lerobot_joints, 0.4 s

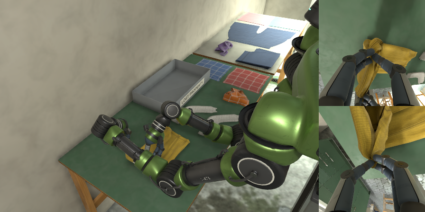R joints -29 19 102 37 -82 145, 515 128 147, 0 24 -97, -28 -93 -23, 0, tips 0 -3 144, 12 11 145, -12 11 146. L joints 2 35 76 52 -99 109, 677 125 137, 3 -20 -98, 12 -97 20, 0, tips 0 8 145, 12 -2 147, -12 -4 146. Torso joints 601. Base. Camera 39 663 1004, 48 -61 -62, -80 -59 -4
{"right_j1.pos": -29.1, "right_j2.pos": 19.5, "right_j3.pos": 102.1, "right_j4.pos": 37.1, "right_j5.pos": -81.7, "right_j6.pos": 144.7, "right_grip.pos": 0, "right_thumb_x.pos": 0.0, "right_thumb_y.pos": -2.6, "right_thumb_z.pos": 144.5, "right_index_x.pos": 11.5, "right_index_y.pos": 10.9, "right_index_z.pos": 145.4, "right_middle_x.pos": -11.5, "right_middle_y.pos": 10.5, "right_middle_z.pos": 146.4, "left_j1.pos": 1.6, "left_j2.pos": 35.1, "left_j3.pos": 75.5, "left_j4.pos": 52.0, "left_j5.pos": -98.5, "left_j6.pos": 109.3, "left_grip.pos": 0, "left_thumb_x.pos": 0.0, "left_thumb_y.pos": 8.3, "left_thumb_z.pos": 145.1, "left_index_x.pos": 11.5, "left_index_y.pos": -2.3, "left_index_z.pos": 147.0, "left_middle_x.pos": -11.5, "left_middle_y.pos": -3.5, "left_middle_z.pos": 146.1, "t1.pos": 601.4, "forward.pos": 0.0, "left.pos": 0.0, "turn_left.pos": 0.0}

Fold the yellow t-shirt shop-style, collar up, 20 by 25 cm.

{"right_j1.pos": -28.4, "right_j2.pos": 18.9, "right_j3.pos": 102.8, "right_j4.pos": 37.7, "right_j5.pos": -82.0, "right_j6.pos": 144.4, "right_grip.pos": 0, "right_thumb_x.pos": 0.0, "right_thumb_y.pos": 24.6, "right_thumb_z.pos": 125.9, "right_index_x.pos": 11.5, "right_index_y.pos": -9.8, "right_index_z.pos": 135.3, "right_middle_x.pos": -11.5, "right_middle_y.pos": -13.6, "right_middle_z.pos": 134.1, "left_j1.pos": 0.9, "left_j2.pos": 35.1, "left_j3.pos": 75.7, "left_j4.pos": 51.4, "left_j5.pos": -98.1, "left_j6.pos": 110.0, "left_grip.pos": 0, "left_thumb_x.pos": 0.0, "left_thumb_y.pos": -21.2, "left_thumb_z.pos": 126.2, "left_index_x.pos": 11.5, "left_index_y.pos": 21.7, "left_index_z.pos": 132.6, "left_middle_x.pos": -11.5, "left_middle_y.pos": 18.4, "left_middle_z.pos": 133.1, "t1.pos": 601.4, "forward.pos": 0.0, "left.pos": 0.0, "turn_left.pos": 0.0}
